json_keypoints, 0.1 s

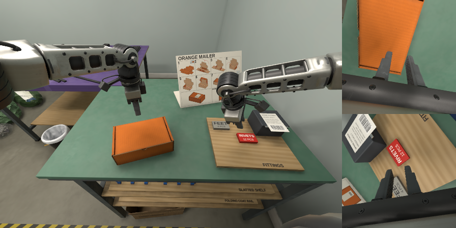R 399 -385 145, -5 -52 -85, -72 62 -33, 24. L 545 5 179, 1 0 -100, 100 2 1, 28. Base. Head -15 43. Camera 120 -22 524, 71 -19 -68, -26 -97 0
{"right": {"points": [405.4, -322.5, 247.3, 414.7, -398.4, 152.2, 383.3, -371.3, 137.7]}, "left": {"points": [543.9, 5.0, 299.2, 569.2, 5.3, 179.4, 520.7, 4.2, 179.0]}, "base": [0.0, 0.0, 0.000], "head": [-0.263, 0.743]}

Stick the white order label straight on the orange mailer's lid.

{"right": {"points": [368.5, -360.4, 236.6, 384.7, -446.1, 151.3, 351.1, -423.9, 133.9]}, "left": {"points": [553.7, 5.2, 302.6, 578.8, 5.6, 182.7, 530.3, 4.5, 182.4]}}
